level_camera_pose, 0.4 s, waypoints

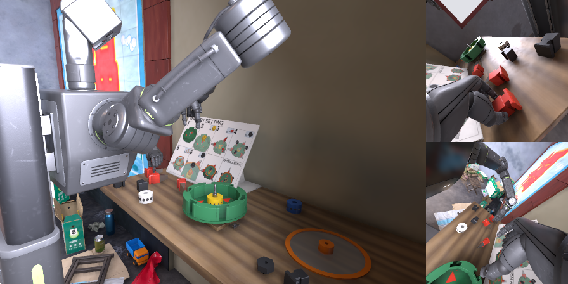R -67 114 789, 0 100 0, -59 0 81, 43, tips 12 1 105, 12 77 106, 6 37 62, -8 34 55, -17 33 50. L -271 376 1102, 0 100 0, -59 0 80, 13, tips 13 -21 105, 13 -57 106, 6 -36 62, -8 -34 56, -18 -33 50. Base. Camera 407, 0 21 98, 100 -2 0
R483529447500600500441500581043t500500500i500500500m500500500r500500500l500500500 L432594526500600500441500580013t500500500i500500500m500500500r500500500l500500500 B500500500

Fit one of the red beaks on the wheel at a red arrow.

L432593525500600500441500580000t501485496i502516495m500500495r500500497l501499497
